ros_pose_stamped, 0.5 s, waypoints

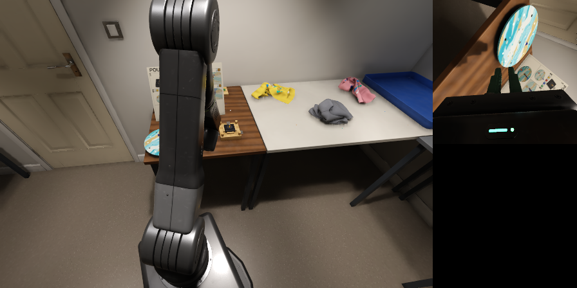R 495 -144 106, 73 19 -65, 46 58 68, 13. Base. Camera -96 -34 714, 62 -28 -73, -41 -91 0
pose: {position: {x: 0.4955, y: -0.1443, z: 0.1057}, orientation: {x: 0.379, y: 0.826, z: 0.263, w: 0.324}}
gripper: {position: 0.0131}
base: {forward: 0.0000, left: 0.0000, turn_left: 0.000}

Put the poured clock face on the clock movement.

pose: {position: {x: 0.4771, y: -0.1169, z: 0.0857}, orientation: {x: 0.419, y: 0.710, z: 0.403, w: 0.398}}
